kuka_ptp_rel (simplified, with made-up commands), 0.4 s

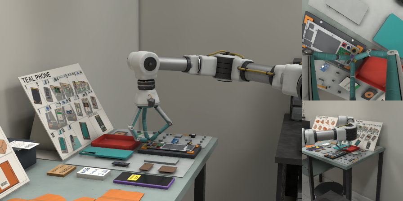R joints 105 37 -86 81 -88 97 -135, 634 -137 9, -4 0 -100, 100 -1 -4, 13, tips 0 -12 167, 11 6 167, -12 7 167. Torso joints 186. Base. Camera 153 1343 476, 30 -93 -19, -95 -30 0

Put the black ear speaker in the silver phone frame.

PTP_REL {A1 0.21, A2 0.87, A3 -0.09, A4 1.34, A5 0.00, A6 0.50, A7 5.59}
GRIP(34.7)
SET_thumb({thumb_x 0.0, thumb_y -12.7, thumb_z 0.0})
SET_index({index_x 11.0, index_y 6.9, index_z 0.0})
SET_middle({middle_x -10.4, middle_y 5.2, middle_z -0.6})
